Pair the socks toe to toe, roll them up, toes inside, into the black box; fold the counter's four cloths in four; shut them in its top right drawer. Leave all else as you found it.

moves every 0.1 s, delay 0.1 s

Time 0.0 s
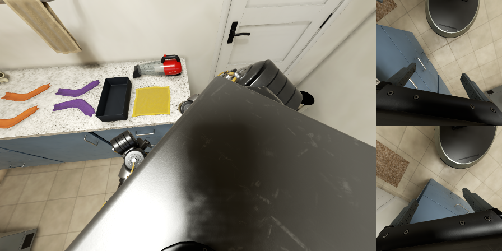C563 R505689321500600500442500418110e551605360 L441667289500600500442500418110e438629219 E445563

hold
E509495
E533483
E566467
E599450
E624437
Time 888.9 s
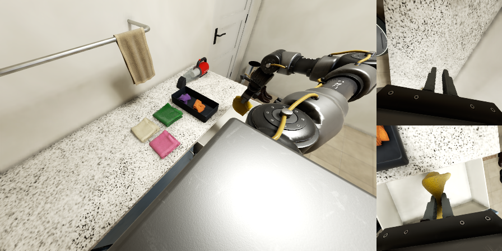C552 R590633400502595530568476570012e622546332 L377598242477587544427454551016e368520159 E452552

R520535510506501493500e496507509
R520534509506501493500e495508509
R518532510506502494500
R518531510505502494500
R517531510505501493500
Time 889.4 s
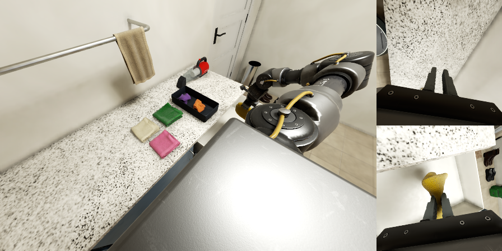C552 R601650406515591539566462565012e618548337 L377597242477586544427454551016e369520159 E452552

R516531509504501493500
R514530509504501494500
R511530510503501495500
R509530510502500495500
R507529509501500496500
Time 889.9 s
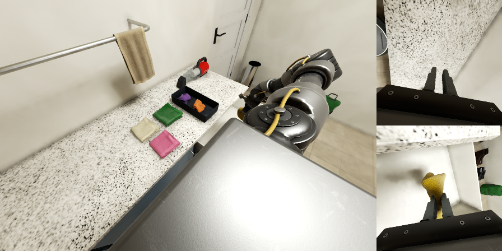C552 R609667411525587544562451562012e608552349 L377597242477587544427454551016e369520159 E452552

R508528509501500496500e473522519
R508529509502500495500e475528515
R509529507502501495500
R508527507501501495500
R507524508501500496500
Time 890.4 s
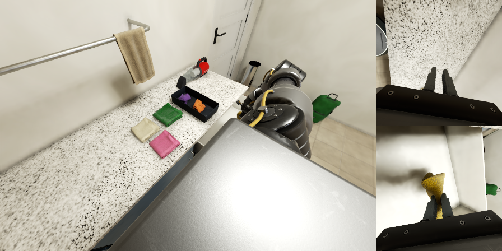C552 R614682416532583545558445560012e594565358 L377597242477587544427454551016e369520159 E452552

R504515505501500497500
hold
hold
hold
hold
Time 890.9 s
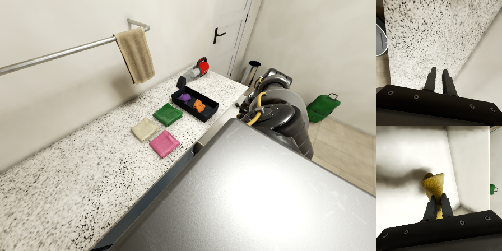C552 R615688418534582545557443560012e588573360 L377597242477587544427454551016e369520159 E452552

hold
hold
hold
hold
hold
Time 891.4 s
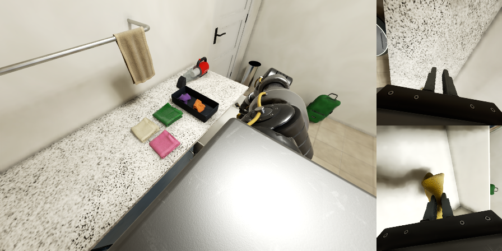C552 R615688418534582545557443560012e588573360 L377597242477587544427454551016e369520159 E452552

hold
hold
R498506497500500498500
R495513494
R493516492499500498500
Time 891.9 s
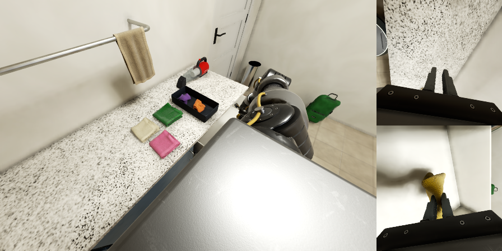C552 R614689417535582545556443560012e587573360 L377597242477587544427454551016e369520159 E452552

R492516491498500497500
R492515491
R492514491499500499500
R492514490498500500500
R491514490
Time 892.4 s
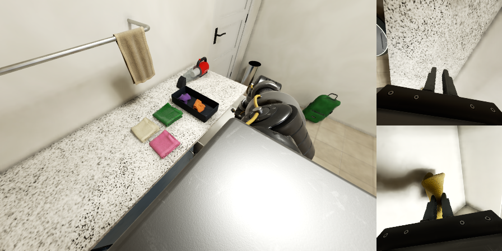C552 R610698412537582543555443561012e582580360 L377597242477587544427454551016e369520159 E452552

R490514489498499501500
R490513489
R491513490498500501500
R491513490498500501500
R495508493
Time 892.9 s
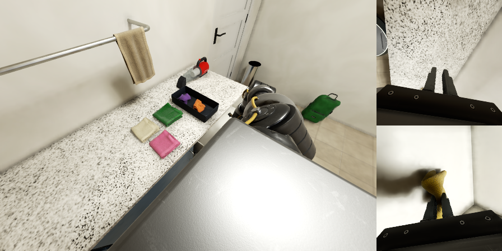C552 R605705407535585540556447564012e579585359 L377597242477587544427454551016e369520159 E452552

hold
R500500500
hold
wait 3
R497504496498500502500
R493509493496500504500
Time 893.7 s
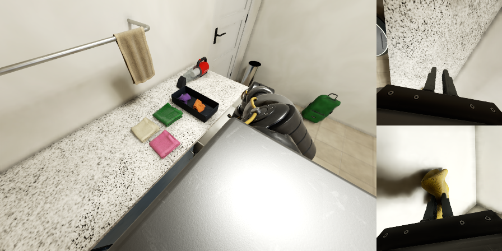C552 R604707405534586539556448564012e579587359 L377597242477587544427454551016e369520159 E452552

R491512491495500505500
R491513489494500505500
R491513489493500506500
R491512491493500506500
R493510493493499507500
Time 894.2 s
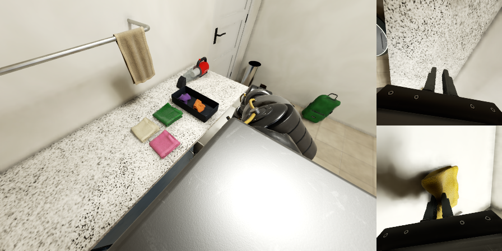C552 R600714400526592529561461569012e577591358 L377597242477587544427454551016e369520159 E452552

R495509494493499507500
R497507495493500506500
R497507496493500505500
R496506496494500505500
R496505496495500505500
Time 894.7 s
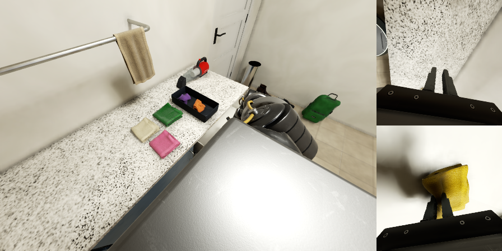C552 R598718398517597519563475573012e576594356 L377597242477587544427454551016e369520159 E452552

hold
hold
hold
R498500498500500500540
R496499495500500500540
R494499493500500500540
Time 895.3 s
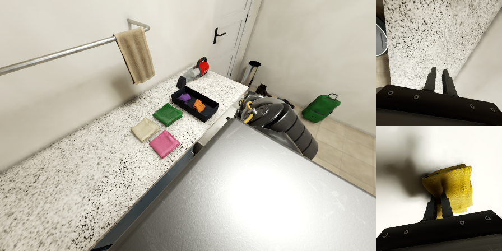C552 R597719397514598516564479574012e576595355 L377597242477587544427454551016e369520159 E452552

R494498493500500500536
R493499493
R495499494
R497500496
R499500499
